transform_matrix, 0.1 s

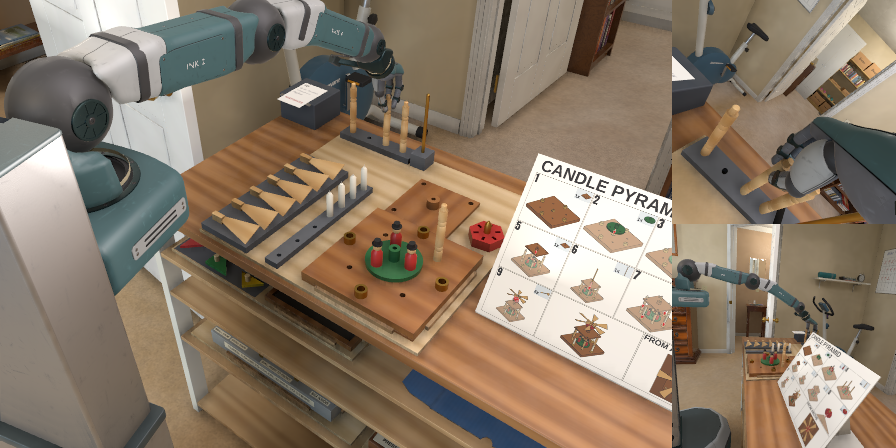R 845 -150 135, 7 -2 -100, 98 -20 7, 7, tips 15 35 124, 24 57 126, 6 57 125. Base. Camera -418 -545 843, 72 30 -63, 38 -92 -1
matrix: 0.205 0.976 0.072 0.845 0.979 -0.204 -0.016 -0.150 -0.001 0.074 -0.997 0.135; gripper: 0.007; thumb: 0.015 0.035 0.124; index: 0.024 0.057 0.126; middle: 0.006 0.057 0.125
base: 0.000 0.000 0.000

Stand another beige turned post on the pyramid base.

matrix: 0.204 0.976 0.072 0.845 0.979 -0.204 -0.016 -0.150 -0.001 0.074 -0.997 0.135; gripper: 0.000; thumb: 0.016 0.045 0.121; index: 0.022 0.051 0.124; middle: 0.006 0.052 0.123
